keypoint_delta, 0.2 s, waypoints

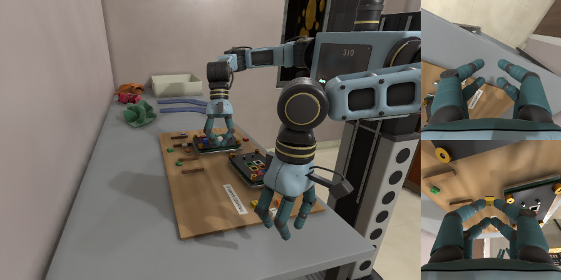R 30 314 717, 2 94 -35, 100 0 5, 11, tips 19 -15 131, 19 12 131, -19 7 131, -19 -6 131. L 133 311 350, 0 100 1, -77 0 -64, 21, tips 18 19 131, 19 -19 131, -19 -19 131, -19 19 131. Base. Camera 403, 0 39 92, 100 0 0

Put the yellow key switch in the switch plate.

R582509418533499499509499507t500501501i500495498m500497499r500503499 L500500500496501497503501503i500500500m500500500r500500500 B500500500
